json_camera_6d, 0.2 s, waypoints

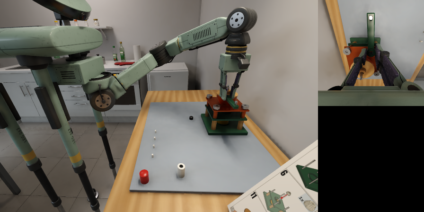R 266 -47 559, 4 89 44, -100 1 7, 22. Base. Camera 429, -4 -89 -45
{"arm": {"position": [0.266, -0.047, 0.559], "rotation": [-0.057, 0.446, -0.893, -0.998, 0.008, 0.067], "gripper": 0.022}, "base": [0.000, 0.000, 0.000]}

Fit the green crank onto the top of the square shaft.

{"arm": {"position": [0.284, -0.101, 0.581], "rotation": [-0.054, 0.451, -0.891, -0.998, 0.011, 0.066], "gripper": 0.012}, "base": [0.000, 0.000, 0.000]}
